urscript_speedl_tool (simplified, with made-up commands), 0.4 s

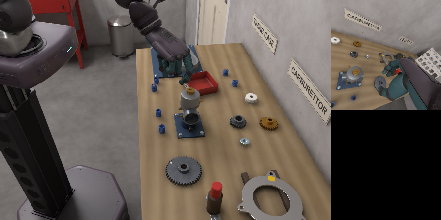R 17 437 655, 0 100 0, 88 0 -48, 37, tips 15 21 124, 24 73 125, 6 73 125, -10 40 66, -22 40 60. Base. Camera 687, -1 65 76, 100 2 0

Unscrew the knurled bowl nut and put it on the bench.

speedl(in_tool([0.160, 0.002, 0.087, -0.01, -0.02, 0.08]), a=5)
rq_move(157)
set_thumb([0.000, 0.000, 0.000])
set_index([0.000, 0.000, 0.000])
set_middle([0.000, 0.000, 0.000])
set_ring([0.000, 0.000, 0.000])
set_little([0.000, 0.000, 0.000])
set_base([0.000, 0.000, 0.000])
